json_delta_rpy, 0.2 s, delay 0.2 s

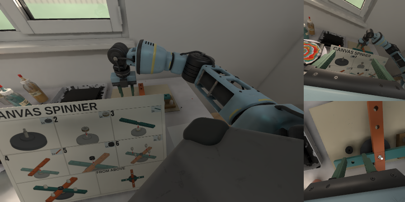R 601 -256 90, 4 -2 -100, -56 -83 0, 46. L 432 125 351, 57 -72 -40, -70 -68 21, 110. Base. Head -43 43. Camera 201 -57 432, 53 -51 -68, -69 -73 0

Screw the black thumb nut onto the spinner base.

{"right": {"position": {"x": 2.0, "y": 0.9, "z": -0.5}}}
